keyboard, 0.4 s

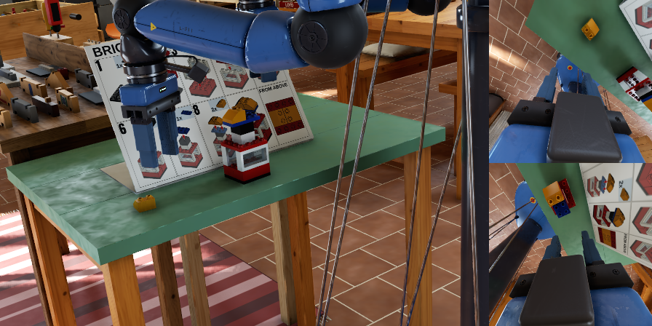R 7 271 1255, 0 100 0, -39 0 92, 43. L -173 340 1041, 1 100 0, 46 0 89, 50. Base. Camera 460, -3 34 94, 99 10 0

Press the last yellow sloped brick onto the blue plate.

R> d76 r6 w57 e16 L> a38 f55 w49 e26
